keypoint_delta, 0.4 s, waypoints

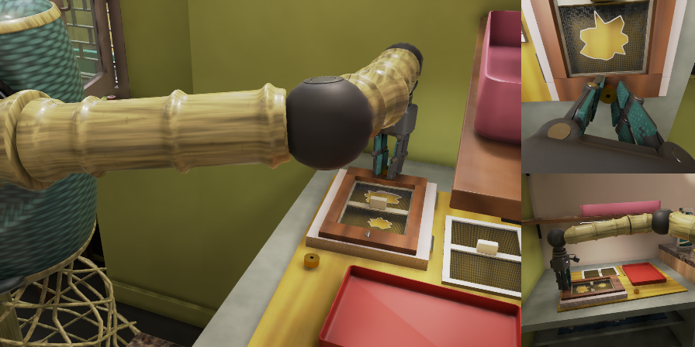R 286 496 1024, 0 100 0, -77 0 64, 23. Camera 564, 0 45 89, 100 0 0

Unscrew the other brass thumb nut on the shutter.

R500501500511501492490501507
